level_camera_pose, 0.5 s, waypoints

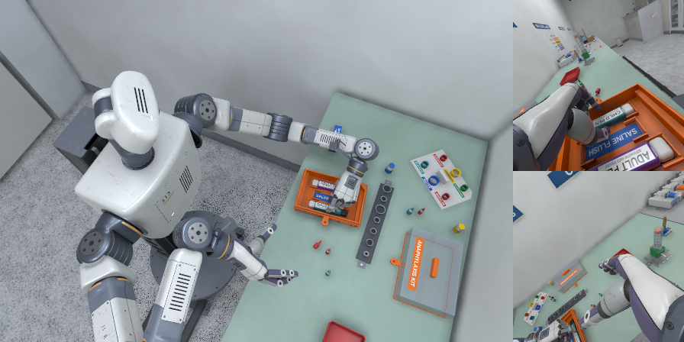R 42 825 212, 75 50 43, 37 22 -90, 96, tips 15 -12 123, 21 106 124, 4 106 125, -13 107 122, -28 104 102. L 226 1129 451, -32 92 -21, 31 32 90, 22, tips 15 -21 124, 15 -71 125, 7 -45 63, -10 -43 56, -22 -42 51. Base. Camera 1171, -2 89 46, 100 2 0
R510706303575550543537522410096t500500500i500500500m500500500r500500500l500500500 L557782363468592479531532590022t500500500i500500500m500500500r500500500l500500500 B500500500

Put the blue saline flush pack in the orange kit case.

L557776364468592478531532590020t500498500m499501510r500502509l501502507
